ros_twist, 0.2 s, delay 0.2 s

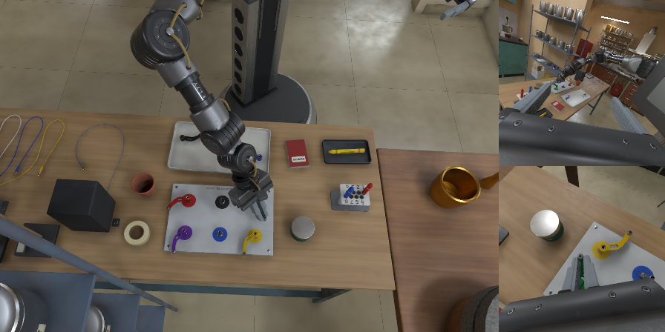R 597 -542 55, 55 2 -84, 12 -99 6, 8. L 465 67 392, -9 -99 -7, -99 8 13, 110. Camera 802 -781 987, -33 29 -90, 59 81 4

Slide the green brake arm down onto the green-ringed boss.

right_twist: {linear: {x: 0.000, y: 0.000, z: -0.016}, angular: {x: 0.00, y: 0.00, z: 0.00}}
right_gripper: {position: 0.000}
left_twist: {linear: {x: 0.000, y: 0.000, z: 0.000}, angular: {x: 0.00, y: 0.00, z: 0.00}}
left_gripper: {position: 0.110}
